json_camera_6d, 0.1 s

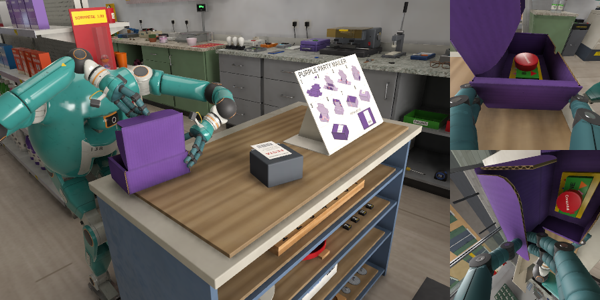R -235 -106 995, 77 64 6, -37 36 86, 6, tips 0 -13 145, 12 8 146, -12 12 146. L -155 15 1119, -68 68 -27, -60 -30 75, 126, tips 0 76 144, 12 -75 145, -12 -73 147. Base. Camera 513, -5 -91 -41
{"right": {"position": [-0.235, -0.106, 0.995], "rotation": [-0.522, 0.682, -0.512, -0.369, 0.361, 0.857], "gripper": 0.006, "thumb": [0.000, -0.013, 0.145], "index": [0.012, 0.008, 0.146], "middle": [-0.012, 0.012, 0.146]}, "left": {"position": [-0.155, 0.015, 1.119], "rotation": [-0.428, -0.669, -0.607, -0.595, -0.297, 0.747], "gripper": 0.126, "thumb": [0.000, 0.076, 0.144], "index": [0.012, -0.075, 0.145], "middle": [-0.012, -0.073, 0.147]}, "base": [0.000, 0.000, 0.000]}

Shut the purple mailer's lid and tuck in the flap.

{"right": {"position": [-0.232, -0.103, 0.997], "rotation": [-0.658, 0.674, -0.337, -0.368, 0.103, 0.924], "gripper": 0.021, "thumb": [0.000, -0.019, 0.145], "index": [0.012, 0.015, 0.146], "middle": [-0.012, 0.018, 0.146]}, "left": {"position": [-0.155, 0.016, 1.119], "rotation": [-0.429, -0.669, -0.607, -0.596, -0.295, 0.746], "gripper": 0.118, "thumb": [0.000, 0.040, 0.152], "index": [0.012, -0.051, 0.152], "middle": [-0.012, -0.046, 0.153]}, "base": [0.000, 0.000, 0.000]}
